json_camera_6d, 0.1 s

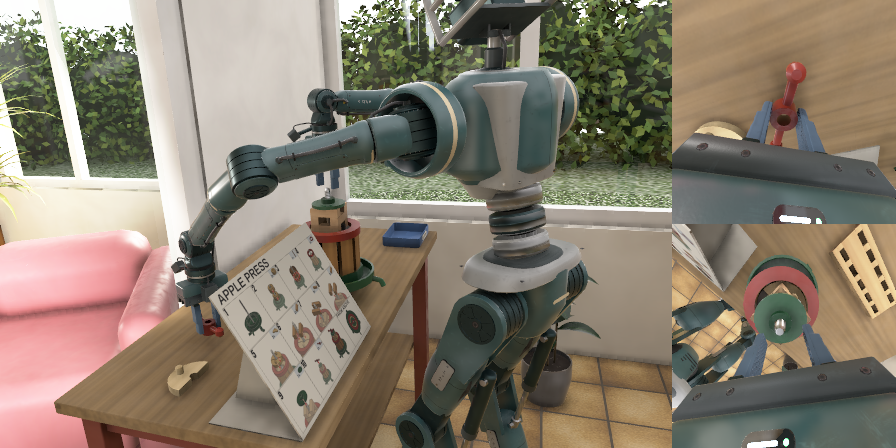R -23 -109 1431, 6 95 30, -64 -19 74, 50. L -302 239 1294, 6 95 30, 78 -23 59, 34. Base. Camera 648, -6 -95 -30
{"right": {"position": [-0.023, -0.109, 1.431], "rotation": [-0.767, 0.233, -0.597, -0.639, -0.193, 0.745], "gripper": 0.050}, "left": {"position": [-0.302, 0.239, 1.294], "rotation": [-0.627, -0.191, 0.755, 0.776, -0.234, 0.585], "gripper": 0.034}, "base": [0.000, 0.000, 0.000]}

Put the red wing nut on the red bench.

{"right": {"position": [-0.023, -0.102, 1.429], "rotation": [-0.767, 0.233, -0.597, -0.639, -0.193, 0.745], "gripper": 0.050}, "left": {"position": [-0.301, 0.249, 1.298], "rotation": [-0.628, -0.191, 0.755, 0.776, -0.235, 0.586], "gripper": 0.000}, "base": [0.000, 0.000, 0.000]}
